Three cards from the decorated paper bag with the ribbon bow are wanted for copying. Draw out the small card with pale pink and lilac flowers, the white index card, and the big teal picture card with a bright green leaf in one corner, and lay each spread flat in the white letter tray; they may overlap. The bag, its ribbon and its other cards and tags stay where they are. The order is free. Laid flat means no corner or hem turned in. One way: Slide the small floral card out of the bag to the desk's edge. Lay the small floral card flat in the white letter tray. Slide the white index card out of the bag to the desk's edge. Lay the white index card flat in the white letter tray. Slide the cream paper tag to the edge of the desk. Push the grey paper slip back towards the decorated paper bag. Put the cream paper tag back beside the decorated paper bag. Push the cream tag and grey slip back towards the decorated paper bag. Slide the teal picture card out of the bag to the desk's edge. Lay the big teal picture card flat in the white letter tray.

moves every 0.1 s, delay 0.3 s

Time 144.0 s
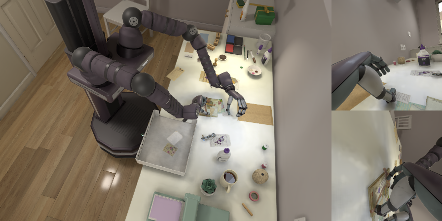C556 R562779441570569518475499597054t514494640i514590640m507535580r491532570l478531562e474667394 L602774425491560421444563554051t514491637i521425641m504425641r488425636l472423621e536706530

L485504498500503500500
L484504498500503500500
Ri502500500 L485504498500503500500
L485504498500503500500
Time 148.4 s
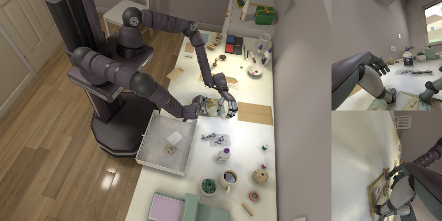C556 R562779441570569518475499597054t515493640i515590641m507535580r491532570l478531562e474667394 L587775423482560422451563560052t515492636i521425641m504425641r488425636l472423621e536703536

L498484500
Lt501497502
Lt501492503
Lt501492503
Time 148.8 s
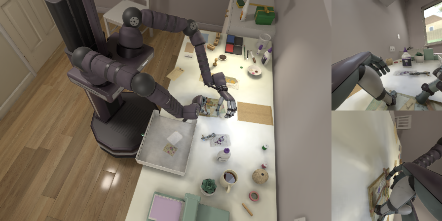C556 R562779441570569518475499597054t515494640i515590641m507535580r491532570l478531562e474667394 L585773423481561423451563561059t513499636i521425641m504425641r488425636l472423621e536701537

L499498500t501496501
Lt501497500
R498502499499501500500 L502497504
R497502498499504500500 L509495514500497500500t500499500
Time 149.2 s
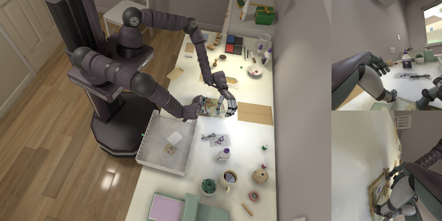C556 R562779441570569518475499597054t515494640i515590641m507535580r491532570l478531562e474667394 L585770423481560422451563561055t514495639i521425641m504425641r488425636l472423621e537700539

R496502497499506500500 L515492523500495500500
R496502497499508500500t502501500 L518489529500493500500e497495521
R496497497499507500500 L519488531500493500500e497495521
R496484498499505500500 L520488531500493500500e496495521
